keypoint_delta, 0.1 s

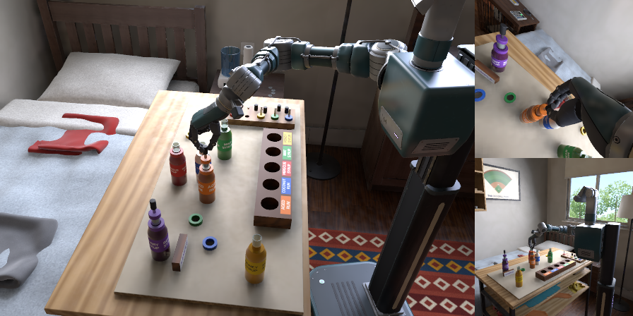R -78 712 930, 0 100 0, -100 0 -2, 7, tips 15 37 123, 24 58 125, 6 59 125, -10 43 56, -22 42 51. Base. Camera 934, 1 63 78, 100 -2 0

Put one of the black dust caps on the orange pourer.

R500494500493499500506499501t500504498i499498499m500497499r500500500l501499501 B500500500
